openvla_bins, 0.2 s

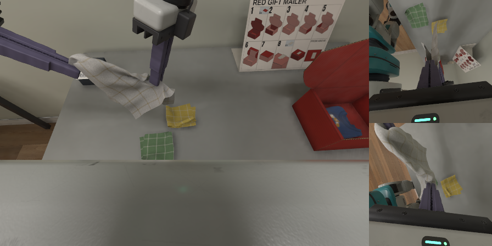R -70 -110 365, -29 55 78, 44 -65 62, 2. L -223 -108 298, 77 26 58, -6 -88 47, 2. Base. Head 0 62. Camera 566, 0 -47 -88

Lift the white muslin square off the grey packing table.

128 129 129 128 128 128 0 128 127 126 128 128 128 0 128 128 128 128 128
